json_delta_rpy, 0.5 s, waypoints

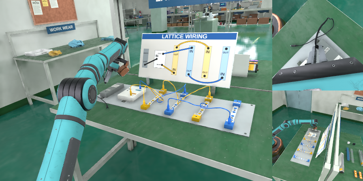R 964 217 112, -35 36 -86, 72 69 0, 10. Camera -28 -393 503, 85 36 -39, 35 -93 -9

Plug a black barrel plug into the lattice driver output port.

{"arm": {"position": {"x": 12.0, "y": 12.0, "z": -37.8}, "rotation": {"roll": 4.7, "pitch": 4.8, "yaw": -6.6}, "grip": 0.00}}
